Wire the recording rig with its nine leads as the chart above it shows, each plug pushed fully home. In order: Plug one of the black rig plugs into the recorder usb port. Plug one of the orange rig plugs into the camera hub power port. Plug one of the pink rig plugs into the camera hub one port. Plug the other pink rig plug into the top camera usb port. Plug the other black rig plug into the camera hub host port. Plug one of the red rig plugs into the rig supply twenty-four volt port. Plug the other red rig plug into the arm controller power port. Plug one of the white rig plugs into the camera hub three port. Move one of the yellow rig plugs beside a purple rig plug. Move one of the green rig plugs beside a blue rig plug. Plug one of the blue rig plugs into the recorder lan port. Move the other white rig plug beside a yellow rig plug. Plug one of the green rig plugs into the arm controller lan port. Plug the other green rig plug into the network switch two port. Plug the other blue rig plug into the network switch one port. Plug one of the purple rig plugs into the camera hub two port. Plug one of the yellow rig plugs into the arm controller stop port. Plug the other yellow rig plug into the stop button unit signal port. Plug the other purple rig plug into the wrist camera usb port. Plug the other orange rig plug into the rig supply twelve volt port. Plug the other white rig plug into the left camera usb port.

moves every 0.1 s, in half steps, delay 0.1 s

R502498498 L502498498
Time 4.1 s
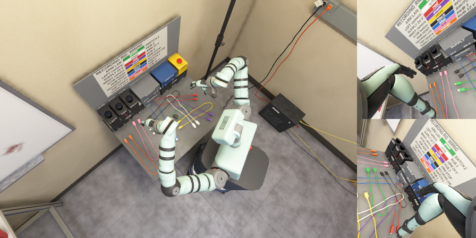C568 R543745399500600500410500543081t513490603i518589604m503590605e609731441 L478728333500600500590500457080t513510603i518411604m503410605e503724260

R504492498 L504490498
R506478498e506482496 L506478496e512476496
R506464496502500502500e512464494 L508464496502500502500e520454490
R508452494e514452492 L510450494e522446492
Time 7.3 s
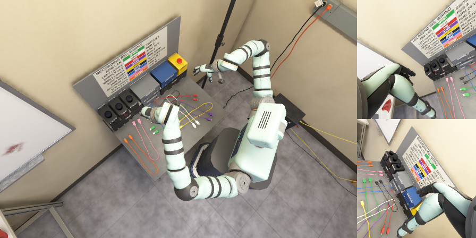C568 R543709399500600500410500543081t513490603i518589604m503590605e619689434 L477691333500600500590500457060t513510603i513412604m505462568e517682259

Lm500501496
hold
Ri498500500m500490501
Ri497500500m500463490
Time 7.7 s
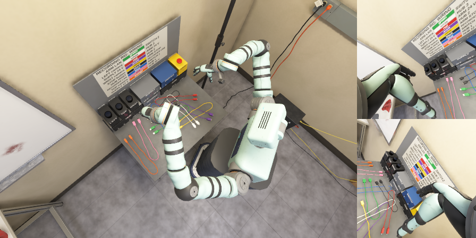C568 R543709399500600500410500543081t513490603i518589604m503589605e619689434 L478691333500600500590500457060t513511603i513412604m505464563e517682259

Ri496500500m501451469
Ri497500500m502463462
Rm501483471
Rm501496487
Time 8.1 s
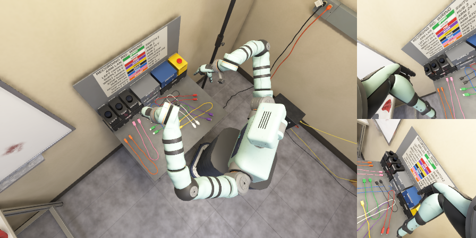C568 R543709399500600500410500543061t513490603i513589604m505538570e619689434 L478691333500600500590500457060t513511603i513412604m505464563e517681259

Rm500498494
Rm500500496
hold
R502500494496500500500
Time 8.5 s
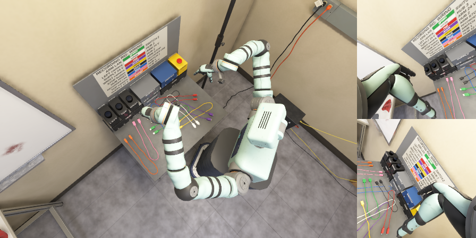C568 R543709399500600500410500543061t513489603i513589604m505537563e619689434 L478691333500600500590500457060t513511603i513412604m505464563e517681259

R502508488490502498500e500500500
R504514482482504496500e504498500
R504520474472506496500e506502502
R506524466462508494500e508506504
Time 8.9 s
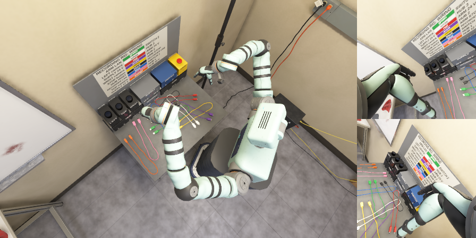C568 R543712396502599489411506545061t513489603i513589604m505537563e620689434 L478691333500600500590500457060t513511603i513412604m505464563e517681259

R507528456452514493500e510508506
R507526450442520491500e512508506
R507520444430526487500e516508506
R507512438420534481500e518508506
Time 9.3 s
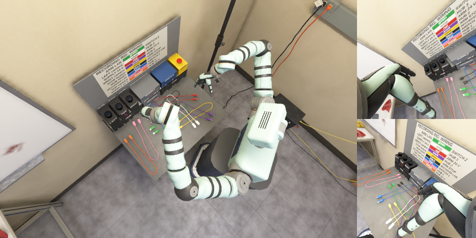C568 R544718385504587452418531548061t513489603i513589604m505537563e622690435 L478691333500600500590500457060t513511603i513412604m505464563e517681259

R503498440410544477500e520510506
R495484446402554469500e520510506
R486472460394564461500e522510506
R474464480387572455500e524512506
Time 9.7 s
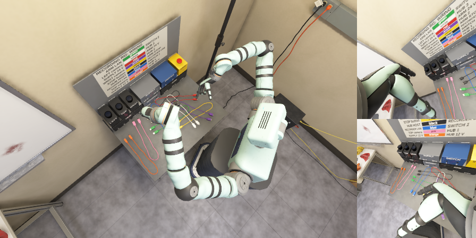C568 R543716371490536407446576535061t513489603i513589604m505537563e627692436 L478691333500600500590500457060t513511603i513412604m505464563e517681259

R462462508383578447500e526514506
R450468541379584439500e526514506
R445484571375588435500e526514506
R447506597375592431500e526516506
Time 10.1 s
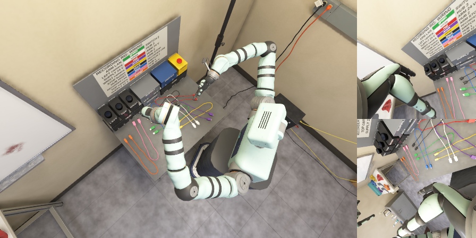C568 R532707376435472429489595472061t513489603i513589604m505537563e632694437 L478691333500600500590500457060t513511603i513412604m505464563e517682259

R459534618375594429500e526516504
R475564628377592429500
R497588628381592431500
R519608618389592435500
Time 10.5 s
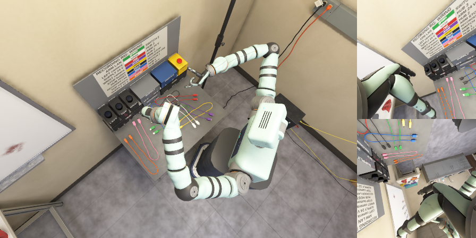C568 R522718405401492514484539410061t513489603i513589604m505537563e638698438 L478691333500600500590500457060t513511603i513412604m505464563e517681259

R541618600397588439500
R559620579405586443500
R573616557415580447500
R576604537427572451500
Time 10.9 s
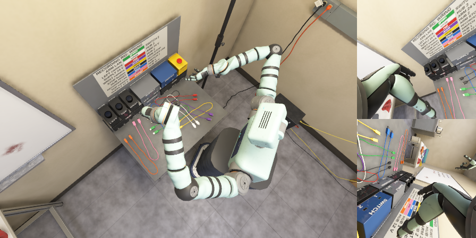C568 R533746427437559551432491427061t513489603i513589604m505537563e644701438 L478691333500600500590500457060t513511603i513412604m505464563e517681259

R576590521438564457500
R570574509450556463500
R560554501462546468500
R546538495472534476500
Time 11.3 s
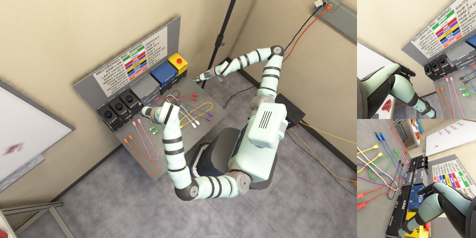C568 R550766432482592535405492470061t513489603i513589604m505537563e648703438 L478691333500600500590500457060t513511603i513412604m505464563e517681259

R532524494482522484500
R516510496492510490500
R506500498
R502496498500500500500
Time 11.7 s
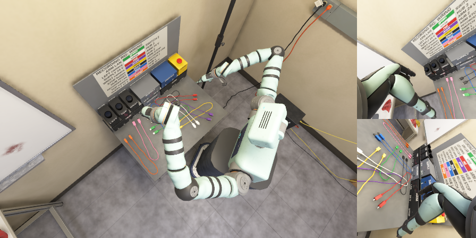C568 R557771431496597526401500484061t513489603i513589604m505537563e649703438 L478691333500600500590500457060t513511603i513412604m505464563e517681259

hold
R500496498500500500500
B501501498
B503507488
B507515474
